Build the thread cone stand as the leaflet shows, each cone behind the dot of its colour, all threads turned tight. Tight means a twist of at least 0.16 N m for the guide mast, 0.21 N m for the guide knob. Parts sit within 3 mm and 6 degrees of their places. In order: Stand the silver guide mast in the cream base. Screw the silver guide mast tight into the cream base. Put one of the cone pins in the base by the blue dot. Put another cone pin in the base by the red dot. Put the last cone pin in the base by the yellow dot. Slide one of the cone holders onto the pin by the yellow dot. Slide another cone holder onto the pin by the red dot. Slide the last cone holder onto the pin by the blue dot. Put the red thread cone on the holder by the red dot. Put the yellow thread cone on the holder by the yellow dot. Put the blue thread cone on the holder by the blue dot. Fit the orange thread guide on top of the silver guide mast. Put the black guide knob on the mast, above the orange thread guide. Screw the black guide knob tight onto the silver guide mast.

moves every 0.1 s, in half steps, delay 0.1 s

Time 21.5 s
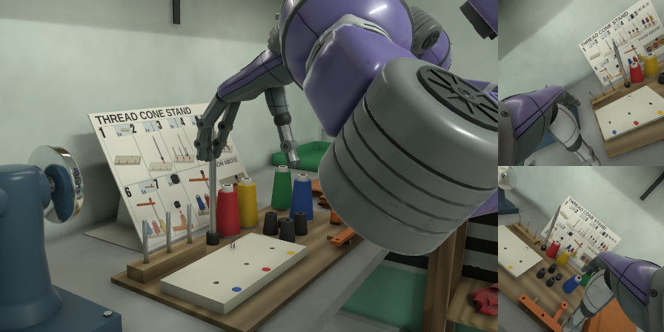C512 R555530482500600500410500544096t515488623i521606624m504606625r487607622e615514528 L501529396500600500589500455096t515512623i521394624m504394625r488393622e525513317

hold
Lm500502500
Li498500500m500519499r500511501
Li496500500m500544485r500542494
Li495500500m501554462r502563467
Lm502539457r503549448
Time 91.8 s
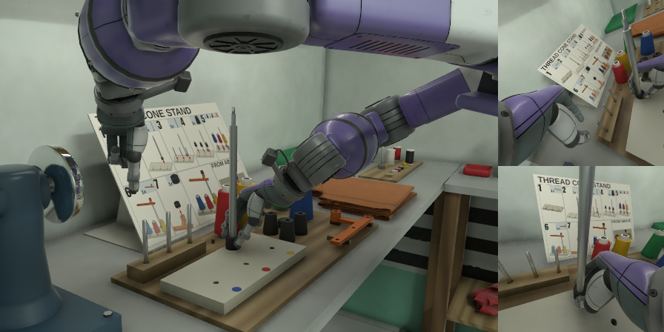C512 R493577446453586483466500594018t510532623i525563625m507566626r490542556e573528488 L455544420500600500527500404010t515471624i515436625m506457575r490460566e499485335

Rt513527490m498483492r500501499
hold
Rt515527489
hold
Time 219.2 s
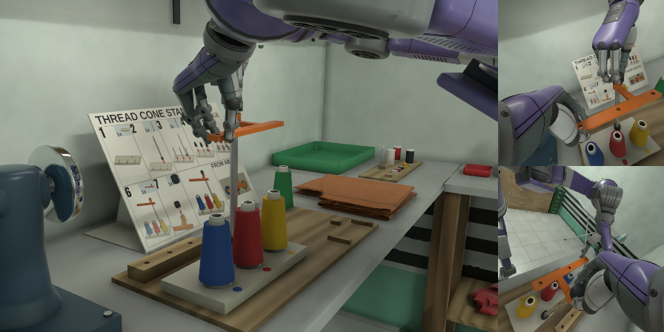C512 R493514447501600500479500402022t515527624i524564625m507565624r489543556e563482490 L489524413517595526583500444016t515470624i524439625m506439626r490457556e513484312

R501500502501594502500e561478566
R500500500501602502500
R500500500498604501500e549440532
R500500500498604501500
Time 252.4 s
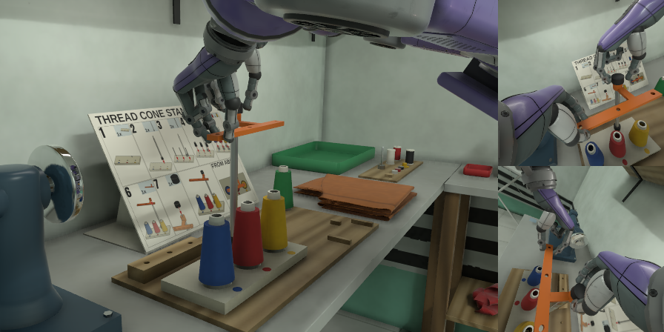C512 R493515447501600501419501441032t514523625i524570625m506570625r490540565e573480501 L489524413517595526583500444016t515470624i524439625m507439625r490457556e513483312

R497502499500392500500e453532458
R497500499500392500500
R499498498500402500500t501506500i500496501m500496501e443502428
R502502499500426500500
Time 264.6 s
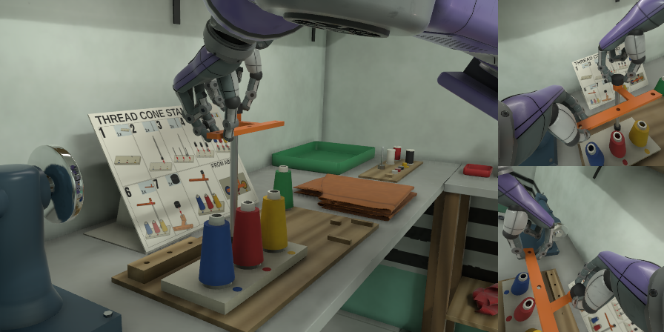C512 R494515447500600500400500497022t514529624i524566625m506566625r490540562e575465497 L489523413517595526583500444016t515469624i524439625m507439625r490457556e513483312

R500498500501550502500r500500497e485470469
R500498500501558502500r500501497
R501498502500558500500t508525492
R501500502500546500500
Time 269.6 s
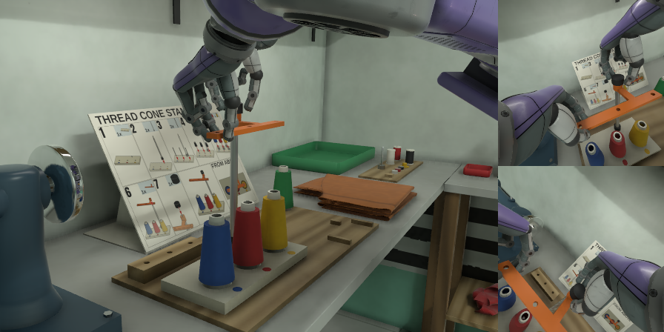C512 R494515447500600501402500519033t515522624i523570626m506571625r490540566e573463495 L489523413517595526583500444016t515469624i524439625m507439625r490457556e513483312

R498500501499450498500
R498502501498464501500
hold
R500500500500494500500
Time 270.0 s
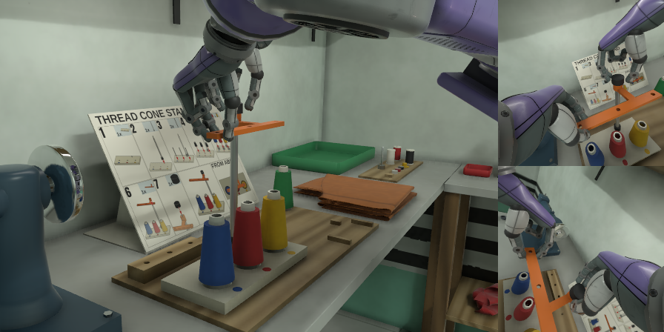C512 R493515447500600500401500487033t515522624i523570626m506571625r490540566e576466499 L488523413517595526583500444016t515469624i524439625m507439625r490457556e513484312

hold
R500500500
hold
hold
hold
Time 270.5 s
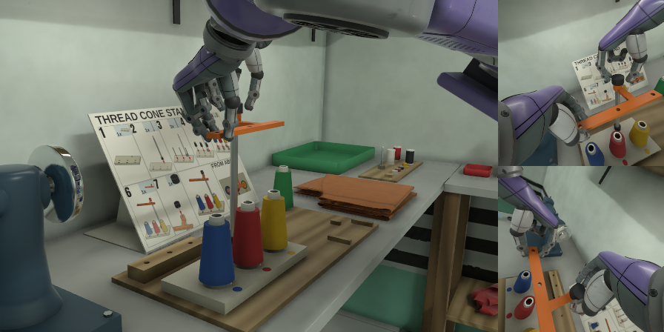C512 R493515447500600500401500486033t515522624i523570626m506571625r490540566e575466499 L488523413517595526583500444016t515469624i524439625m507439625r490457556e513484312

hold
Rt500503500i500495500m500497500
Rt500505500i500493500m500495500
Rt500505500i500493499m500495500
Rt500505500i500498499m500495500
Rt500499500m500495500
Rt500506499i500494499m500498499
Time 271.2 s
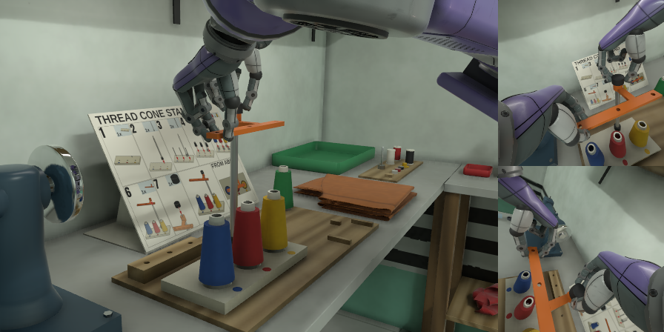C512 R493515447500600500401500486024t515526625i524565626m506565626r490540566e575466499 L488523413517595526583500444016t515469624i524439625m507439625r490457556e513484312

Rt501516496i499489498m500494497r500501498
Rt502525492i498486496m500490495r500500497
R500500500500502500500t502526491i498485495m499489495r500500497
R500500500500510500500t503526491i498484495m499488495r500500497
R500500500500520500500r500500497
R500500500500534500500t503519494i497488496m500493497r500500497
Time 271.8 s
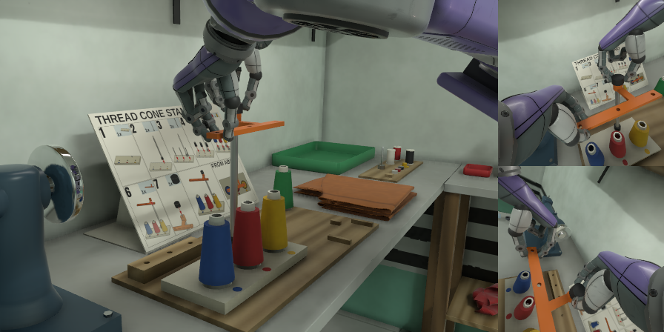C512 R493515447500600500400500491021t514528624i525565626m506564625r490541562e575465498 L489523413517595526583500444016t515469624i524439625m507439625r490457556e513484312

R500500500500544500500m500493498r500500497e489474477
R500498500500550500500m500492497r500501497
R501498502500552500500t506521493i497487496m500490496
R499498503500554500500t509524492i497486496m500488496r500501498
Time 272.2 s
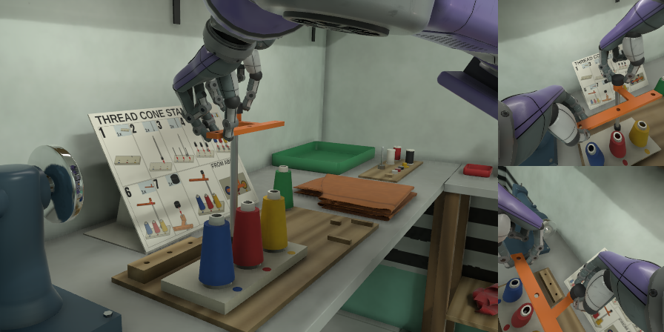C512 R493515446500600500402500521021t511528624i524564625m506565625r490541558e572461493 L488523413517595526583500444016t515469624i524439625m507439625r490457556e513483312

R499498503500552500500t510526491m500487495r500501499e478478460
R501498502501542502500i497486495
R501498502503530501500t511526491r500501499
R501498502502518499500
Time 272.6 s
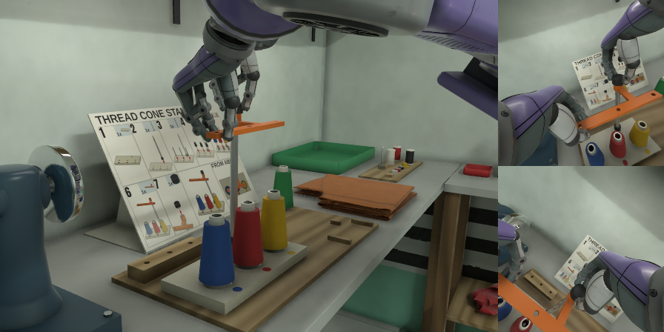C512 R493516446499600500414500550020t509529624i525563625m507565625r490542556e569458486 L488523413517595526583500444016t515469624i524439625m507439625r490457556e513483312

Rt514526491
hold
Rt515527491
Rt516527490
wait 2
Rt517527490i497486495
hold
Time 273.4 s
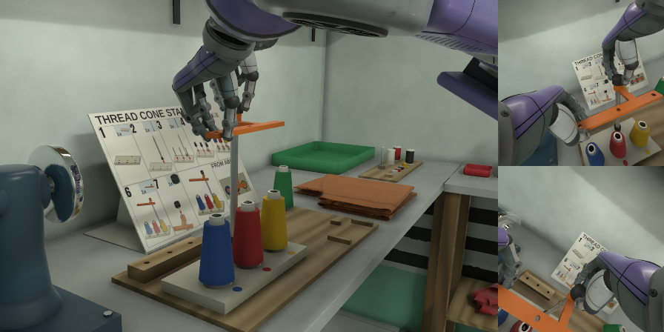C512 R493516446500600501416500554020t511528624i525562625m507565625r490543556e568458486 L488523413517595526583500444016t515469624i524439625m507439625r490457556e513483312

hold
R501498502
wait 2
Rt509514497i497493498m499493498
Rt499500500i500499500m500499500
Rt500499500i500501500m500501500
Rt500499500i500502500m500502500
Rt501499500i500502500m500502500
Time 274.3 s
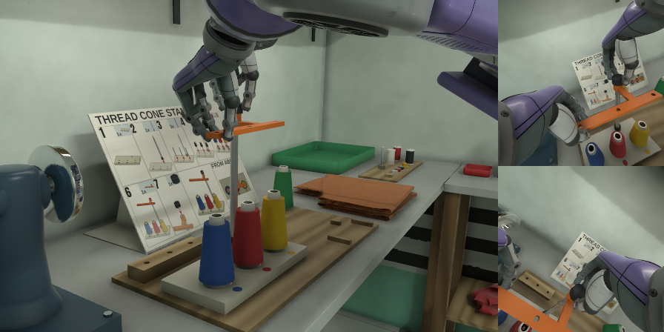C512 R493515447500600501416500555025t511526624i526565626m507567626r490543556e568458486 L488523413517595526583500444016t515469624i524439625m507439625r490457556e513483312

Rt501498500i500502500m500503500
Rt502496499i499506499m500504499r500499504
Rt503497500r500497506
Ri498503500r500498508
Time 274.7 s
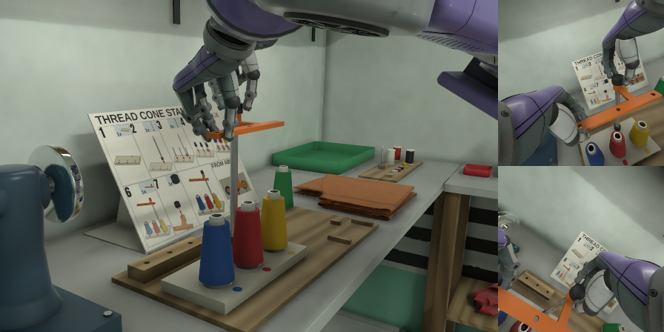C512 R493515447500600501417500555033t513523624i525570625m507571625r490541559e568457486 L488523413517595526583500444016t515469624i524439625m507439625r490457556e513483312

Rt502500500
Rr500500504
Rm500500501
hold
hold
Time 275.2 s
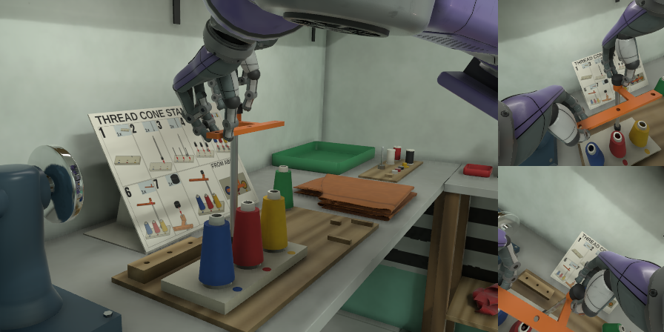C512 R493515447500600501417500555033t515523624i524571626m507571626r490540566e568457486 L488523413517595526583500444016t515469624i524439625m507439625r490457556e513483312

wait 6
R500492500 Lt501494499i500503500m499504499
R501484502500498500500 Lt499500500i500501500m500501500
R510476511500492500500 L500496500t500501500i500499500m500499500
R522472523500484500500 L500488500500502500500t500501500i500498500m500498500
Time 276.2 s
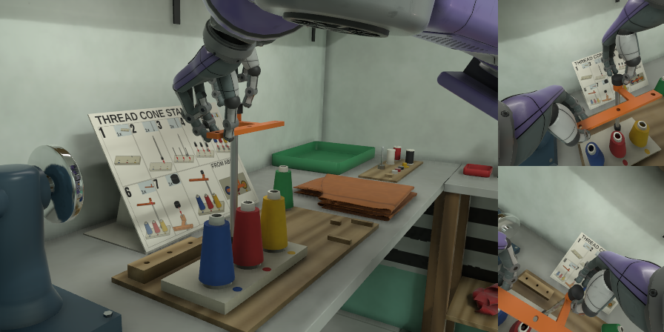C512 R494513447500600501415500553033t515523624i524571626m507571626r490540566e570456487 L488523413517595526583500444018t515471625i524438626m507438626r490457556e513483312

R539476539498474501500 L499474494497508504500t500502500i500497500m500497500
R554484552499464498500 L497468486495516507500t500502500i500497500m500497500
R563490561499456498500e589512583 L494472474490528512500t500507500i500493500m500492500r500502504
R565492564499452498500e597520580 L490480465487538515500t500505500r500501505
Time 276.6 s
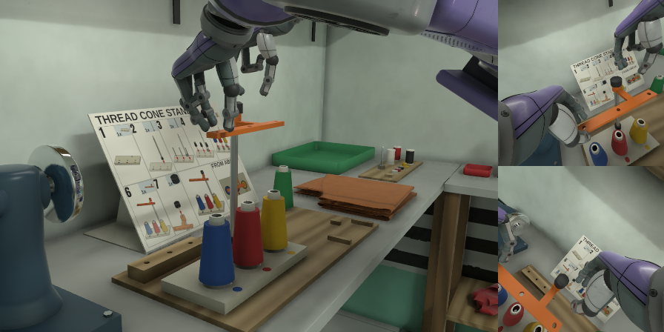C512 R504509457500600500405500532033t515523624i524571626m507571626r490540566e583457501 L488518410515597520576502435026t515474625i524433626m507433626r490458557e514483311

R563494561500454500500e594528570 L488488457485546519500r500501505
R557494557500458500500e589532559 L488492452483548519500r500501505
R542496542499470498500e566524539 L489492454485548519500r500501505
R528498526499480498500e542516522 L491494458486544518500r500501504
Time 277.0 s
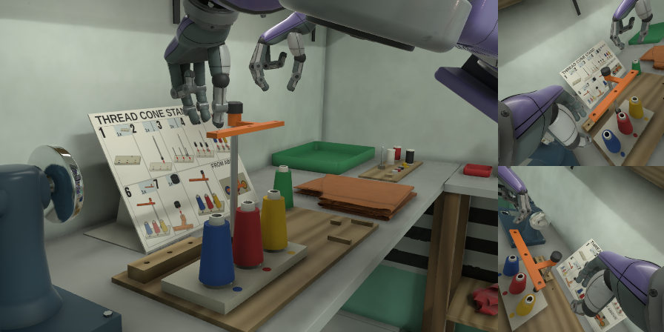C512 R515507468500600500400500504033t515523624i524571626m507571626r490540566e600463512 L485516401507600506551502414033t515477625i524429626m506429626r490459564e517485307

R513498514 L491496469489534514500
L495500480493520508500
R499500503500500500500 L497498490495510504500
hold
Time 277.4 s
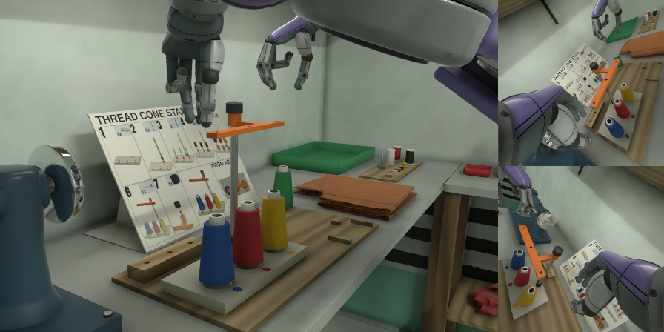C512 R517507470500600500400500500033t515523624i524571626m507571626r490540566e603464514 L484515396500600500535500406034t515477625i524429626m506428626r490460566e518486306

R500500500
hold
hold
hold
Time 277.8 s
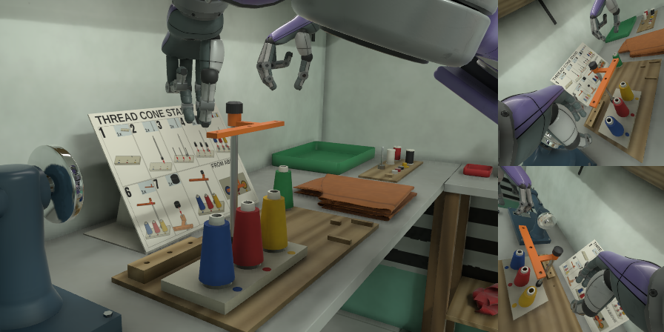C512 R517507470500600500400500500033t515523624i524571626m507571626r490540566e603464514 L484515395500600500535500406034t515477625i524429626m506428626r490460566e518486306

hold
hold
hold
hold
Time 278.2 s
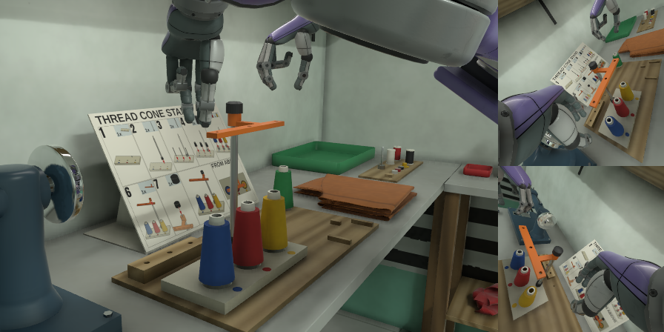C512 R517507470500600500400500500033t515523624i524571626m507571626r490540566e603464514 L484515395500600500535500406034t515477625i524429626m506428626r490460566e518486306

done
